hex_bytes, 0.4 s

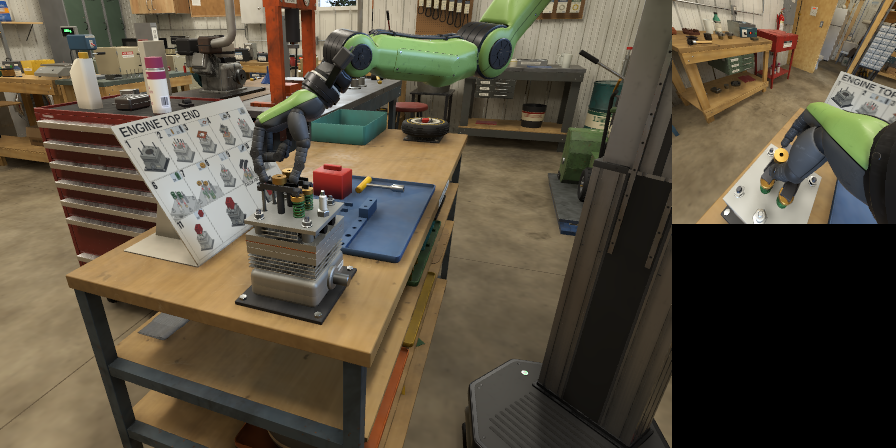R -92 205 637, -4 92 -39, -100 0 9, 20, tips 17 22 125, 15 70 126, 6 43 74, -10 41 66. Base. Camera 1240, 0 42 91, 100 1 0

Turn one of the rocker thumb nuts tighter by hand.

8168098028BD5B656CCAE7F48017F98008057F3800800800800800800800800800
